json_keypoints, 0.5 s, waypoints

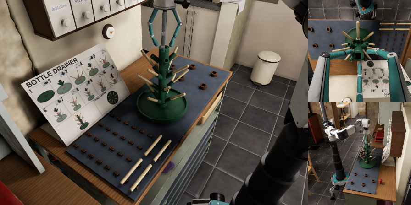R 474 -284 339, 1 2 -100, 78 63 2, 51, tips 0 -32 200, 28 16 200, -28 16 200. Camera 333 480 723, 17 -73 -66, -97 -23 0
{"arm": {"points": [472.9, -286.6, 458.9, 445.8, -306.9, 338.4, 501.4, -262.0, 339.5], "thumb": [0.0, -32.1, 199.8], "index": [27.9, 15.9, 199.5], "middle": [-27.7, 16.4, 199.5]}}

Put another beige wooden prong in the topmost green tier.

{"arm": {"points": [483.7, -165.9, 485.8, 451.0, -177.1, 365.4, 518.5, -153.2, 366.2], "thumb": [0.0, -32.0, 199.9], "index": [28.0, 15.9, 199.5], "middle": [-27.7, 16.3, 199.5]}}
